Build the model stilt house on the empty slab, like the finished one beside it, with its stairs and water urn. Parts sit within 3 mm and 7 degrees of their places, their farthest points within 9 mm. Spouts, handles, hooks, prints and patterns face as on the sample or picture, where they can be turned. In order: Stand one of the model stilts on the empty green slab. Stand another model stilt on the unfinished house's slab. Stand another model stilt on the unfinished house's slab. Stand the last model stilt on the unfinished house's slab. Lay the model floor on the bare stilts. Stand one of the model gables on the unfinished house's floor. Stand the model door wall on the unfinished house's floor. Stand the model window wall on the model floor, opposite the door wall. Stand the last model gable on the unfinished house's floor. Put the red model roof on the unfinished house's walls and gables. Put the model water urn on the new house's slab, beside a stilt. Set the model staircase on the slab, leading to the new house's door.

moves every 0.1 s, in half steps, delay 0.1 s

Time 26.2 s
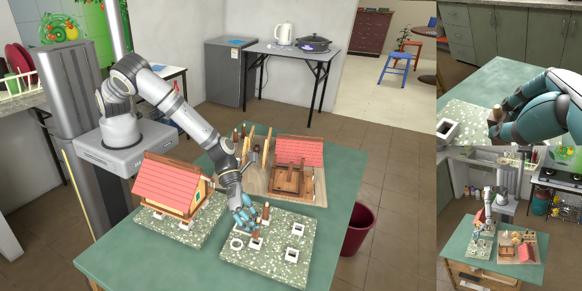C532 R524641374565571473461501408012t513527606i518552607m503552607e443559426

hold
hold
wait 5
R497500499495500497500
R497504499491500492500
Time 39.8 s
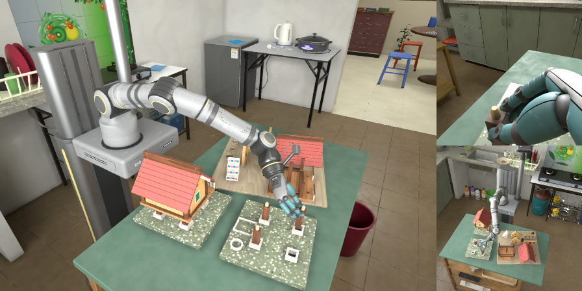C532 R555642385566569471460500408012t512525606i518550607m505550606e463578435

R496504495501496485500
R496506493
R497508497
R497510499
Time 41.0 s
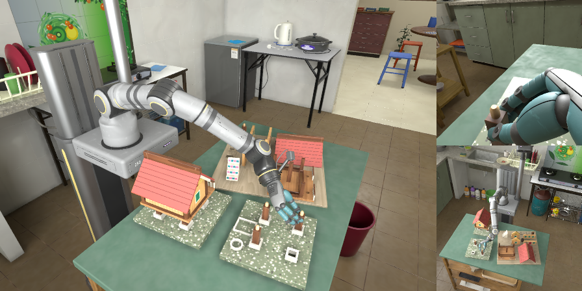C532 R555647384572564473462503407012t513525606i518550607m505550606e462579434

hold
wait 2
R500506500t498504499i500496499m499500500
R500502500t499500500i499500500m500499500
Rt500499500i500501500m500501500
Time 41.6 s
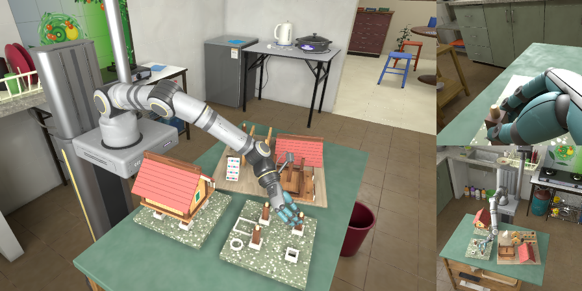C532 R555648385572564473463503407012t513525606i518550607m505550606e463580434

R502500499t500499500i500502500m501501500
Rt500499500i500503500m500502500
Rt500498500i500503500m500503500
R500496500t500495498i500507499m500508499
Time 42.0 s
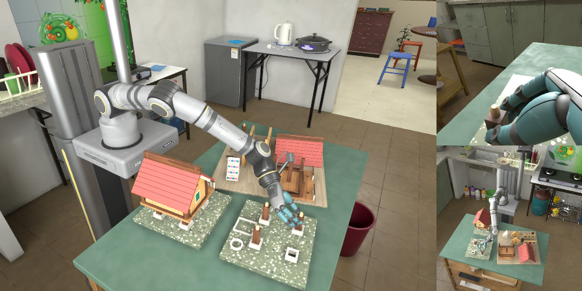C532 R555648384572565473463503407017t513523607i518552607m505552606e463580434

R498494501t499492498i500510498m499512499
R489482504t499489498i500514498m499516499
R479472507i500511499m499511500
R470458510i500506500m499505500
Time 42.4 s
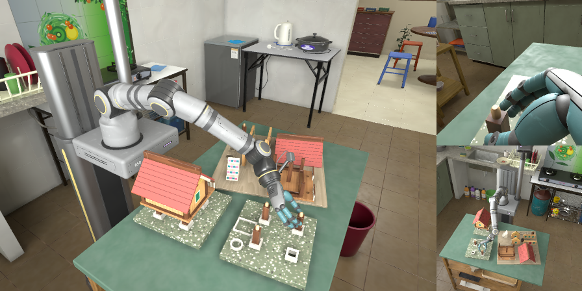C532 R555647385572565473463503407034t513516605i518562605m505563605e462579434

R468452517t500498500
R475454540
R487460565
R495462594501498502500e493458523
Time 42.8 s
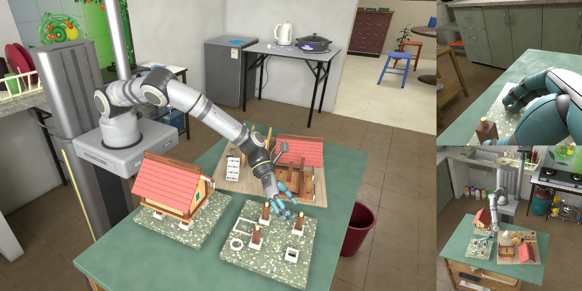C532 R550641387572564473463503407045t512511604i518568605m504568605e459570434

R497462614501494502500
R497464627501490502500
R494466632500486500500
R492470633498484501500
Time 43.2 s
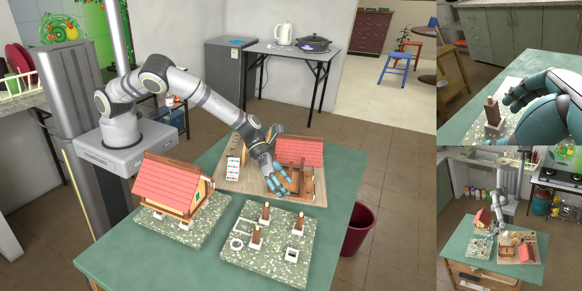C532 R549634405572565475465503406045t512510605i518568605m504568605e457562438

R488474632499482503500
R486478633499482503500
R483482631499482503500
R480486633499482503500
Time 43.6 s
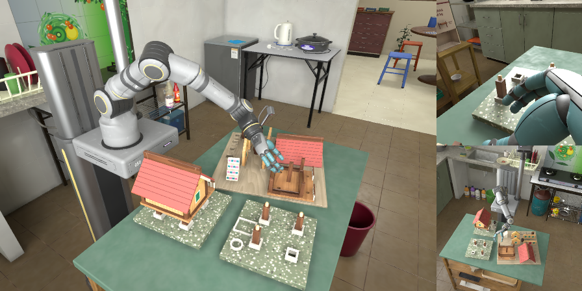C532 R548629428574565482474502403045t512510605i518568605m504568605e456555445

R477488631501480502500
R473492633501480502500
R471496631501480502500e505492534
R469502632499482503500
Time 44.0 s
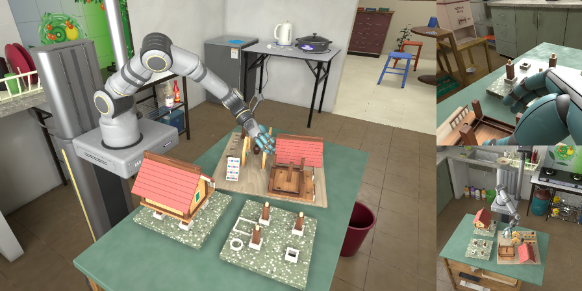C532 R544627450574566490485501401045t512510605i518568605m504568605e456551452

R466506629499482503500
R463510627499482503500
R461512628500480500500
R459516627500480500500
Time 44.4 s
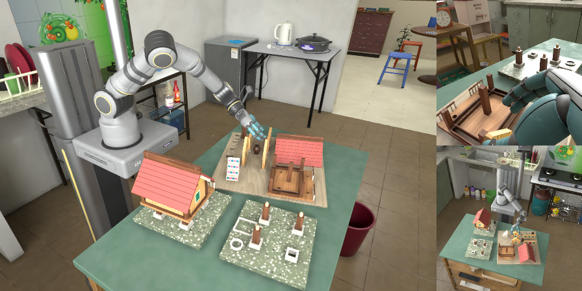C532 R539628473574567497495501400045t512510605i518568605m504568605e457551458

R456520625501480502500
R454524624499482503500
R451528621499484503500
R451532617501486502500
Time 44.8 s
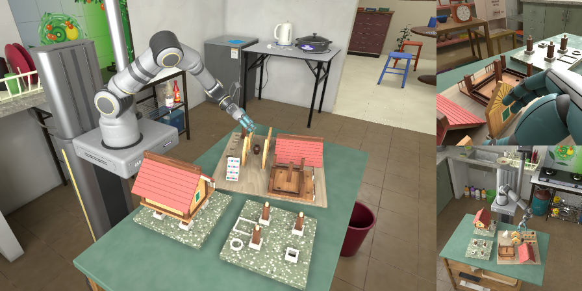C532 R532631494574567505507500400045t512510605i518568605m504568605e460553466

R451532610500490500500e525540557
R457530596500494500500
R463528579500496500500
R472522555
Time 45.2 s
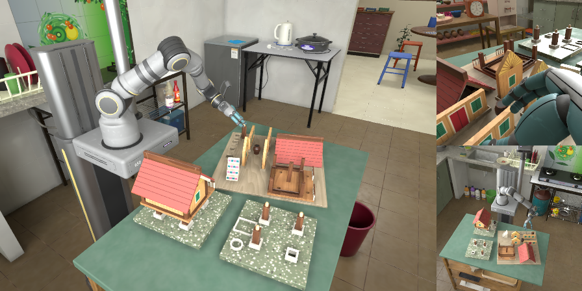C532 R524637514573568509513500401045t512510605i518568605m504568605e464559476

R480518536
R489510518
hold
R498500501
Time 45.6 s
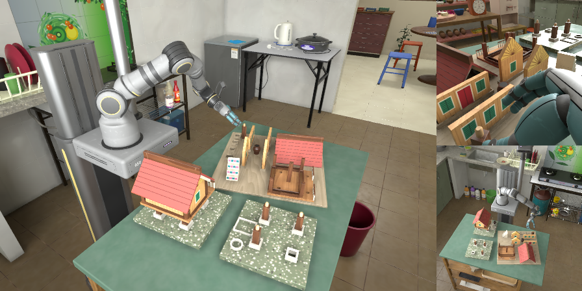C532 R520640521573568510514500401045t512510605i518568605m504568605e466563482

hold
hold
R511516501t500505500i500495500m500495500
R523532501501500502500
R532546502t500505500i500495500m500495500
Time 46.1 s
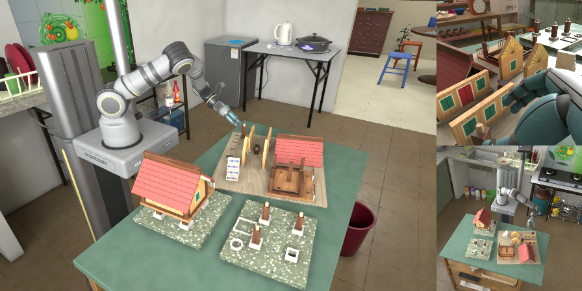C532 R520641522573568510514500401043t512511605i518567605m504567605e466564482

R534546502t500505500i500495500m500495500
R528538502t500504500i500496500m500496500
R521528501m500499500
R513516500t501512497i500492498m500496499
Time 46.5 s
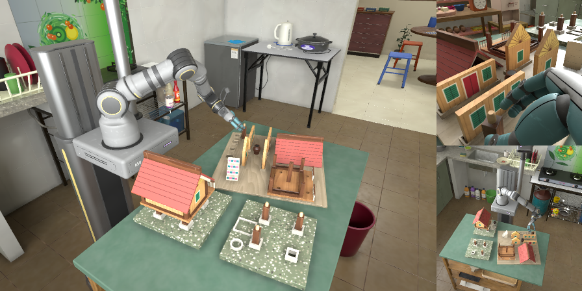C532 R525648523572568510514500401031t513517605i518561605m504561605e468570485

Rt500503500i500498500m500499500
Rt500499500i500501500
R499500498
hold
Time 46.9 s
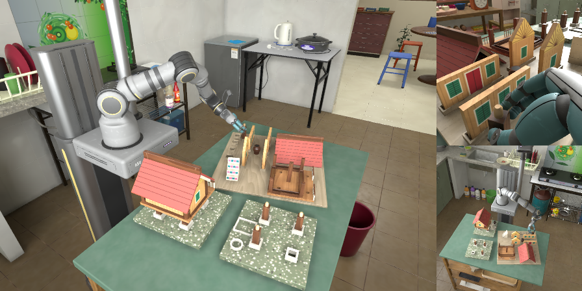C532 R527650523572568510514500401021t513523604i518556605m504559605e469572485

Rt500499500
Rt501512501i500493501m500492501
hold
Rt501511500m500491500
Rt501506499i500492499m500494499
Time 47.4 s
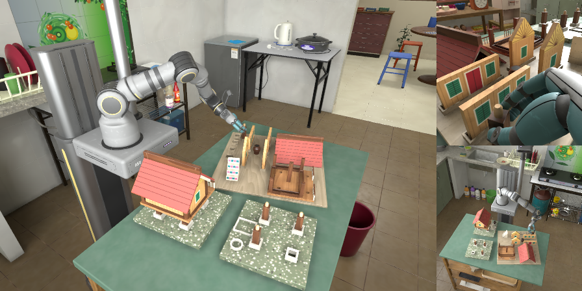C532 R527651523572568510514500401015t513526605i518555606m504554606e469572485

Rt500510497i500490498m500491497
Rt500511497i499490498
Rt499514496i499489497
Rt499517495
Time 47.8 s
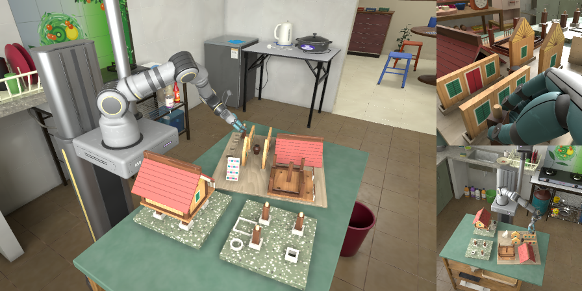C532 R527650523572568510514500401013t513526606i518551606m503551606e469572485

Rt499519494
Rt499522493
hold
hold
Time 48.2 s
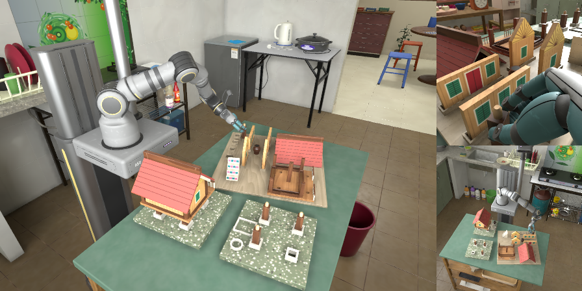C532 R527650523572568510514500401012t512526606i518551607m503551606e469572485

R499482498
R499460496
R501430491
R502406480500504500500
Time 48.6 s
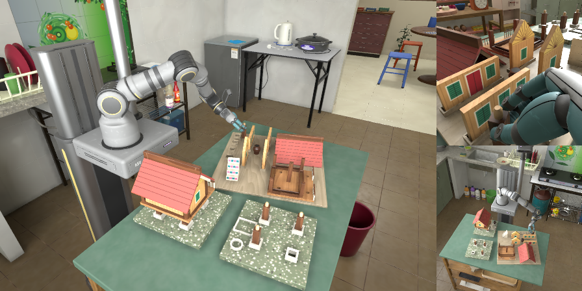C532 R527648523572568510514500401012t511527606i518551607m503552607e469570485

R505392458500508500500
R508390434500512500500
R512404406500516500500
R513422384500520500500e463442432
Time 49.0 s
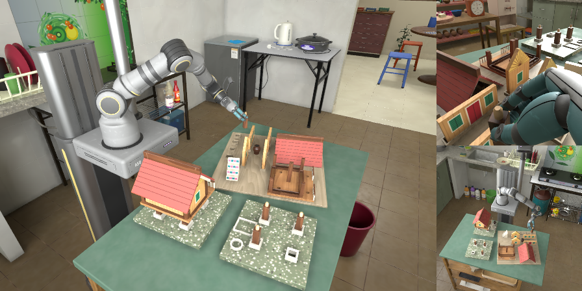C532 R527632518573568508511500401012t510527606i518551607m503553607e464559479

R515444369500520500500
R516462360500520500500
R517478358500516500500
R517490356500516500500
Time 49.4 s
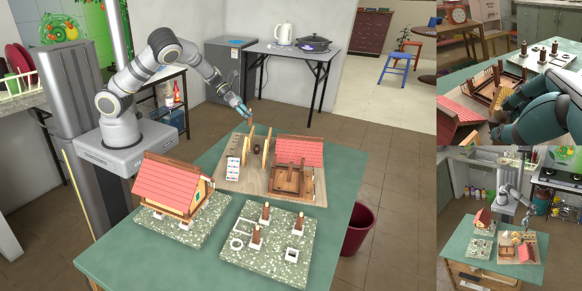C532 R530622500573568501501500400012t510527606i518551607m503553607e458550467

R516498354499514498500
R516504354499514498500
R516508354500512500500
R517512356500512500500e482498451
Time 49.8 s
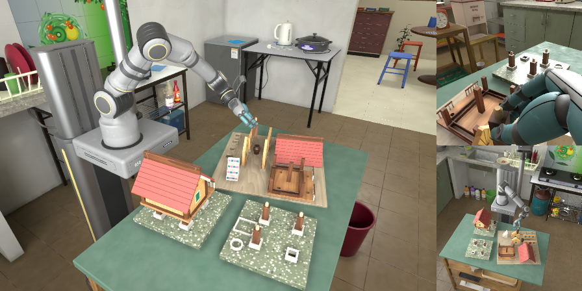C532 R533620476573568495493501400012t510527606i518551607m503553607e452546459

R517514356500514500500
R517518356500514500500
R517518356500514500500
R515520357500514500500
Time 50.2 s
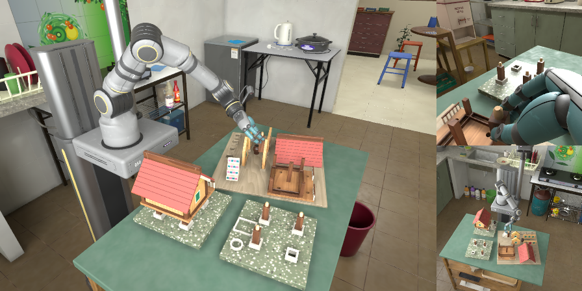C532 R536623449572568489484501401012t510527606i518551607m503553607e449546451

R515520357500514500500
R515522357500514500500
R517524356500514500500
R517524356500514500500
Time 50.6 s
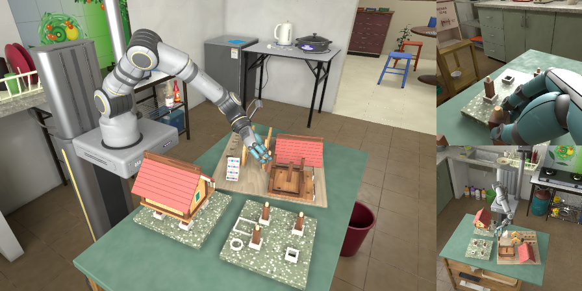C532 R539626426571568483476501403012t510527606i518551607m503553607e449549444

R517526358500514500500
R515528358499514498500e512554452
R515530358499514498500
R515530358497514499500
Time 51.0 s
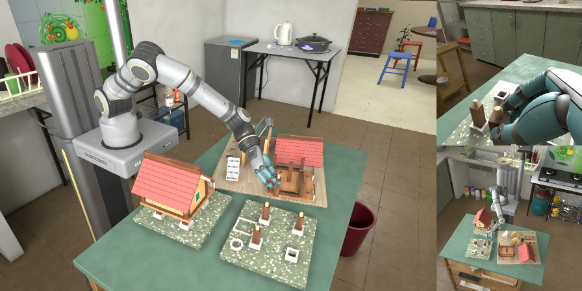C532 R541630404570569478469501405012t510527606i518551607m503553607e451556437

R515532363500512500500
R515532369500508500500
R513532382500506500500
R510528402
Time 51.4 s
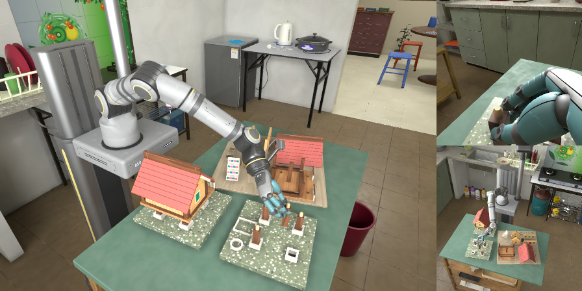C532 R544636378568568473462501408012t510527606i518551607m503553607e454568430

R508524432
R505522458
R502514480
hold
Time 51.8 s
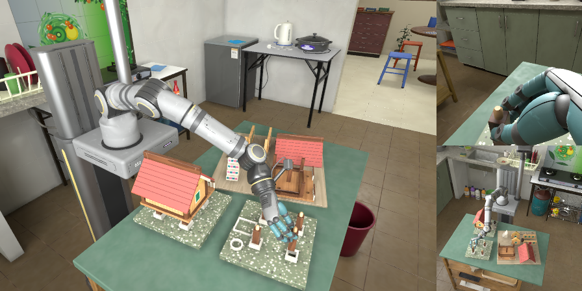C532 R546640365567569472461500408012t510527606i518551607m503553607e456577427

hold
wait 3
R499500503
hold
hold
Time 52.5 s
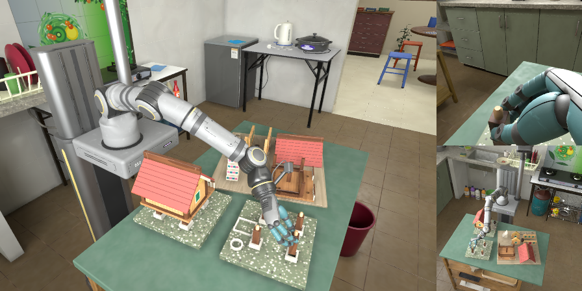C532 R546642364567568471461500408012t510527606i518551607m503553607e456578427

hold
R501500497506508498500
R503502495511516494500
R503506495511516494500
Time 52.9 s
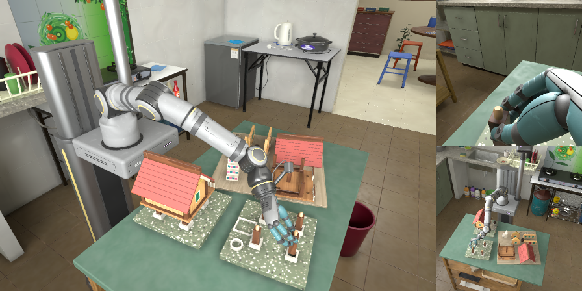C532 R546642364567568471459502409012t510527606i518551607m503553607e456579427

R501510497
R499512498
R499512498
R499514498
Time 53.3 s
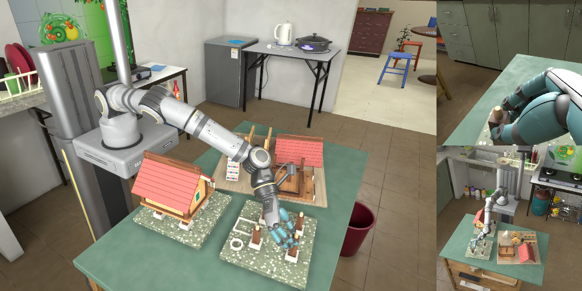C532 R546644364567568470454506412012t510527606i518551607m503553607e458582427

R499516498
R498518501
R500520500
R500522500
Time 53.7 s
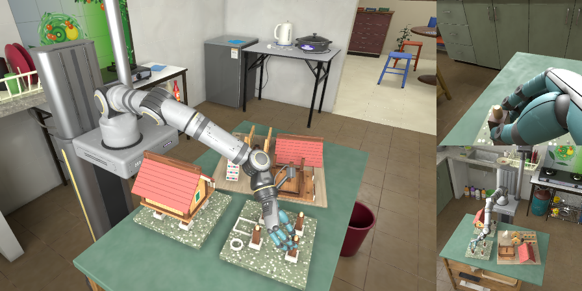C532 R546646363567568470454506412012t511527606i518551607m503553607e458583427

R500522500
R500516500
R500512500
hold
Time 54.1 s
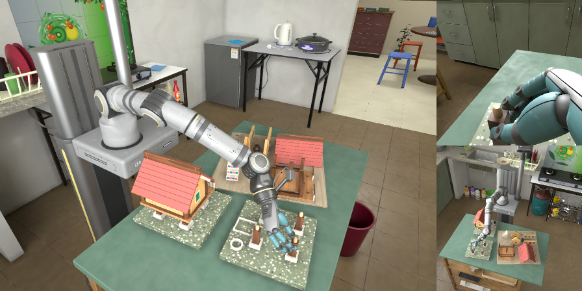C532 R546647364567568469454506412012t511527606i518551607m503552607e459584427

hold
R502506499t499504499i499492498m500494498
R502504499t499501499i500497499m500498499
R502502499t500500499i500501500m500501500
R500500500t500501500i500503500m500502500
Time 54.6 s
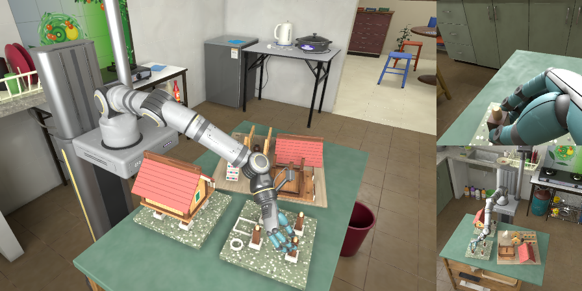C532 R546647363567568469454506412014t511524606i518550606m503552606e459584427

Rt501500500i500503500m500503500
R498494501t500499500i500503500m500503500
R490482503t500495500i500505500m500505500
R480468509t501491498i500508499m500509499
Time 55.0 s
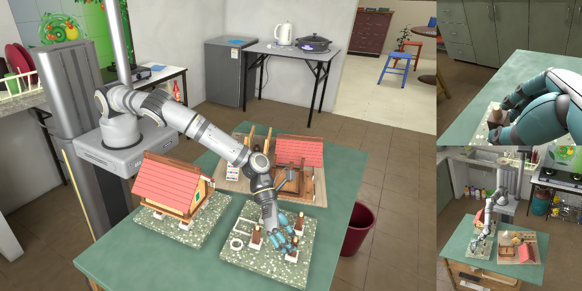C532 R546648364567568470454506412017t511524606i518553606m503555606e458584427

R470454512t501489499i500512499m500512499
R467448515501496502500m500509499
R480452521501486502500i499506500m500504500
R492460528500474500500
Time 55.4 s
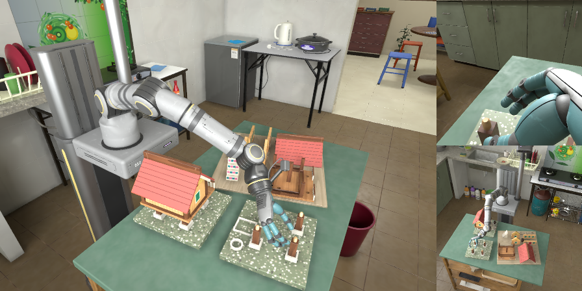C532 R542640366567568470455506411040t512513605i518566606m503567605e455575426

R505470534498462501500t501500500m500499500
R508476539498454501500i500499500
R510482545498452501500
R514484550498450501500
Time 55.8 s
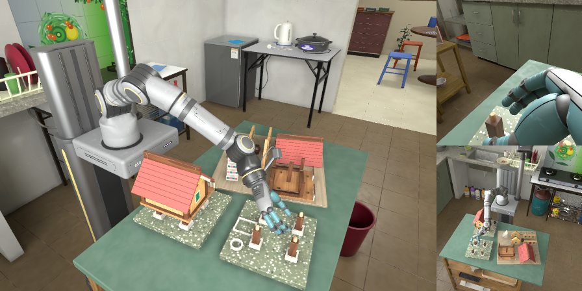C532 R542635372571568484474505403041t513513605i517566606m503566605e449566426

R516488558498450501500
R519488565498450501500e475480493
R519488572498450501500
R523488577498450501500
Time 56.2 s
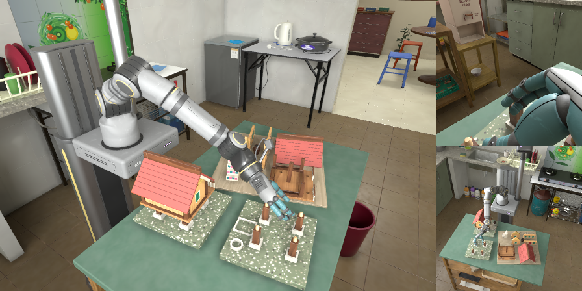C532 R545633383573568504503503400040t513513605i518566606m503566605e445561426

R522488575498450501500
R521490571498450501500
R521492565498448501500
R520496563498448501500
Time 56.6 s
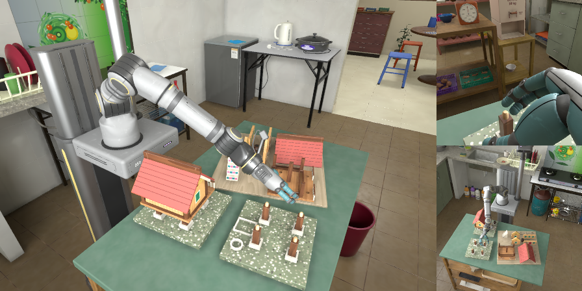C532 R548631394569569521527502404040t513513605i518566606m503566605e442560425

R520496561498450501500
R519496559498450501500
R518496557498450501500
R520498556498450501500
